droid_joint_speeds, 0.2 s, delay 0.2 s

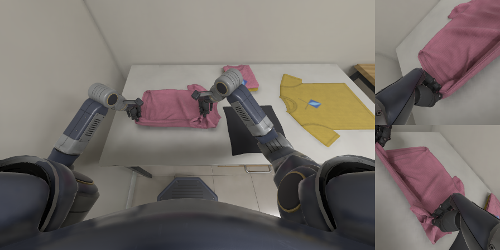R joints 29 45 -59 101 40 -98 25, 455 -79 902, -28 -2 -96, 89 37 -27, 0, tips 14 39 125, 22 51 126, 4 50 125, -13 47 122, -28 49 109. L joints 67 50 -79 105 45 -87 21, 449 257 865, -26 2 -97, -96 11 26, 0, tips 14 -41 124, 22 -51 126, 4 -50 125, -12 -47 122, -28 -49 110. Torso joints 566. Base. Head 0 60. Camera 98 0 1410, 50 0 -87, 0 -100 0

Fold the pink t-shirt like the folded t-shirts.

[-0.21, 0.19, 0.15, -0.61, 0.13, 0.10, -0.10, 1.00, 0.000, 0.000, 0.000, 0.000, 0.000, 0.000, 0.000, 0.000, 0.000, 0.000, 0.000, 0.000, 0.000, 0.000, 0.000, -0.29, 0.12, 0.11, -0.33, 0.08, -0.10, 0.07, 1.00, 0.000, 0.000, 0.000, 0.000, 0.000, 0.000, 0.000, 0.000, 0.000, 0.000, 0.000, 0.000, 0.000, 0.000, 0.000, 0.000, 0.000, 0.000, 0.00, 0.00, 0.00]
